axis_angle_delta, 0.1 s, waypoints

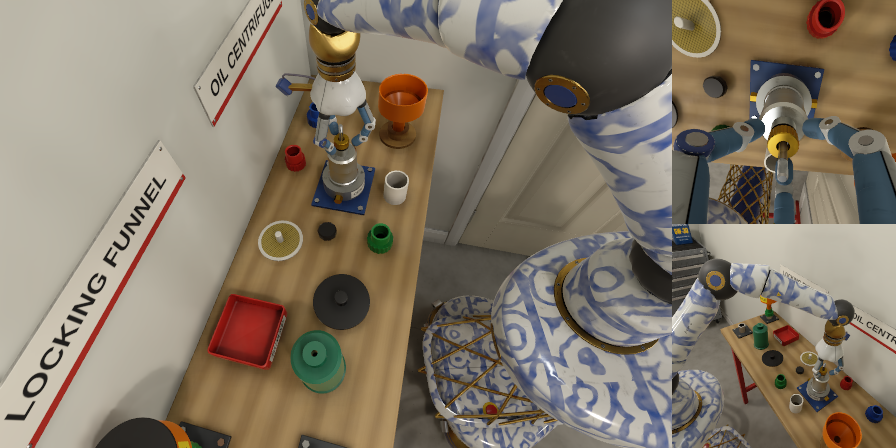R 473 -321 157, 0 0 -100, -64 -77 0, 41, tips 0 -29 146, 25 14 147, -24 14 146. Base. Camera 474 164 665, 3 -51 -86, -100 4 -6

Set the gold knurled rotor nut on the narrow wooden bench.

position: 0.0 0.0 0.1; rotation: 0.00 0.00 -1.00 36.7; gripper: 2.6; thumb: 0.0 0.8 0.1; index: -0.7 -0.4 0.0; middle: 0.6 -0.4 0.1
base: 0.0 0.1 0.0
